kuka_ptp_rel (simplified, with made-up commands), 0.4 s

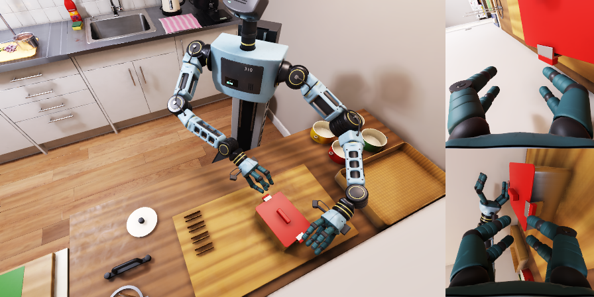R joints 61 2 -86 78 -142 15 24, 487 266 935, 34 89 -31, -11 -29 -95, 23, tips 19 -21 129, 19 18 129, -19 18 129, -19 -18 129. L joints 32 65 -32 65 134 -38 -88, 640 466 953, 84 -42 -35, -19 38 -91, 70, tips 19 43 131, 19 -43 131, -19 -43 131, -19 43 131. Torso joints 682. Base. Camera 930 281 1706, -56 -26 -79, -41 91 -1

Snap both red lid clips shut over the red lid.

R: PTP_REL {A1 1.24, A2 -3.11, A3 -1.58, A4 -5.88, A5 2.12, A6 -4.39, A7 -0.69}
R: GRIP(30.4)
R: SET_thumb({thumb_x 0.0, thumb_y 0.4, thumb_z 0.8})
R: SET_index({index_x 0.0, index_y -1.2, index_z 0.5})
R: SET_middle({middle_x 0.0, middle_y -1.1, middle_z 0.5})
R: SET_ring({ring_x 0.0, ring_y 1.1, ring_z 0.5})
L: PTP_REL {A1 -0.63, A2 0.39, A3 0.19, A4 0.84, A5 0.19, A6 0.47, A7 0.19}
L: GRIP(70.1)
